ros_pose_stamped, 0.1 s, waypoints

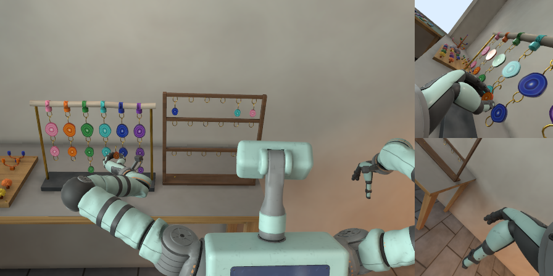R 386 -358 1024, 0 0 -100, 100 0 0, 81, tips 13 -10 103, 18 89 104, 3 90 105. L 675 450 960, 100 -1 0, -1 -100 0, 16, tips 13 -24 104, 18 -52 106, 3 -54 105. Base. Camera -585 249 1707, 88 -9 -47, -8 -100 6
right_pose: {position: {x: 0.3862, y: -0.3575, z: 1.0241}, orientation: {x: -0.707, y: -0.707, z: 0.000, w: 0.002}}
right_gripper: {position: 0.0806}
right_thumb: {thumb_x: 0.0126, thumb_y: -0.0103, thumb_z: 0.1033}
right_index: {index_x: 0.0178, index_y: 0.0890, index_z: 0.1043}
right_middle: {middle_x: 0.0034, middle_y: 0.0896, middle_z: 0.1053}
left_pose: {position: {x: 0.6753, y: 0.4499, z: 0.9604}, orientation: {x: 0.707, y: -0.002, z: 0.707, w: 0.005}}
left_gripper: {position: 0.0164}
left_thumb: {thumb_x: 0.0126, thumb_y: -0.0242, thumb_z: 0.1041}
left_index: {index_x: 0.0176, index_y: -0.0524, index_z: 0.1056}
left_middle: {middle_x: 0.0028, middle_y: -0.0540, middle_z: 0.1046}
base: {forward: 0.0000, left: 0.0000, turn_left: 0.000}

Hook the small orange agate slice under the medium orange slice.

right_pose: {position: {x: 0.3864, y: -0.3582, z: 1.0236}, orientation: {x: -0.707, y: -0.707, z: 0.000, w: 0.001}}
left_pose: {position: {x: 0.6792, y: 0.4998, z: 0.9404}, orientation: {x: 0.707, y: -0.002, z: 0.708, w: 0.005}}
left_gripper: {position: 0.0025}
left_thumb: {thumb_x: 0.0135, thumb_y: -0.0379, thumb_z: 0.0999}
left_index: {index_x: 0.0170, index_y: -0.0424, index_z: 0.1025}
left_middle: {middle_x: 0.0032, middle_y: -0.0499, middle_z: 0.1036}
base: {forward: -0.0003, left: -0.0005, turn_left: 0.000}
